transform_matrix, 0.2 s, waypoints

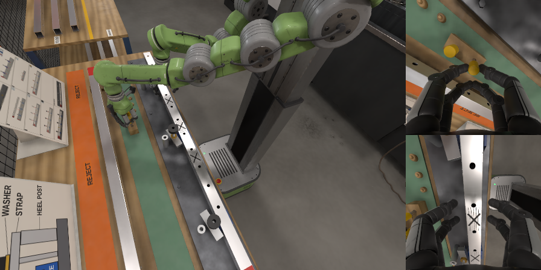R 393 -179 99, 0 -1 -100, -100 0 0, 55, tips 19 -36 146, 18 35 146, -18 35 146, -18 -36 146. L 603 -79 67, 0 1 -100, -58 82 1, 14, tips 18 15 147, 18 -15 146, -18 -6 146, -18 4 146. Base. Camera 560 504 752, -29 -48 -83, -91 41 8
right matrix: -0.002 -1.000 0.002 0.393 -1.000 0.002 -0.007 -0.179 0.007 -0.002 -1.000 0.099; gripper: 0.055; thumb: 0.019 -0.036 0.146; index: 0.018 0.035 0.146; middle: -0.018 0.035 0.146; ring: -0.018 -0.036 0.146
left matrix: -0.816 -0.579 0.004 0.603 -0.579 0.815 0.013 -0.079 -0.011 0.008 -1.000 0.067; gripper: 0.014; thumb: 0.018 0.015 0.147; index: 0.018 -0.015 0.146; middle: -0.018 -0.006 0.146; ring: -0.018 0.004 0.146
base: 0.000 0.000 0.000

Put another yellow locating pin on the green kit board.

right gripper: 0.056; index: 0.018 0.036 0.146; middle: -0.018 0.036 0.146
left matrix: -0.816 -0.579 0.004 0.603 -0.579 0.815 0.011 -0.080 -0.010 0.007 -1.000 0.061; gripper: 0.000; thumb: 0.018 0.001 0.141; index: 0.018 0.005 0.138; middle: -0.018 0.012 0.136; ring: -0.018 -0.015 0.136
